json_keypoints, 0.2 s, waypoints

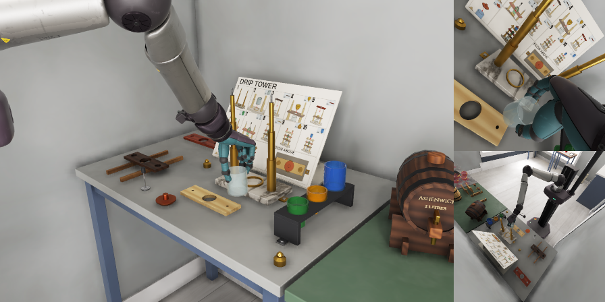R 645 -62 99, 3 -8 -100, 99 17 2, 49, tips 15 11 125, 24 75 125, 6 75 125, -10 43 56, -22 42 51. Base. Camera 26 -796 526, 58 73 -36, 77 -64 -4
{"arm": {"points": [640.7, -51.6, 218.9, 610.7, -67.5, 98.8, 678.4, -56.0, 100.0], "thumb": [15.3, 11.2, 124.5], "index": [23.7, 74.7, 125.4], "middle": [6.1, 75.1, 125.0], "ring": [-10.0, 43.1, 55.6], "little": [-21.9, 41.6, 50.7]}, "base": [0.0, 0.0, 0.000]}

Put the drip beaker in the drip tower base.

{"arm": {"points": [667.7, -13.2, 220.5, 644.5, -26.2, 100.4, 697.9, -20.4, 101.5], "thumb": [16.3, 34.6, 121.1], "index": [22.4, 62.8, 123.3], "middle": [5.9, 64.0, 122.0], "ring": [-10.1, 43.3, 55.5], "little": [-21.5, 41.7, 50.6]}}
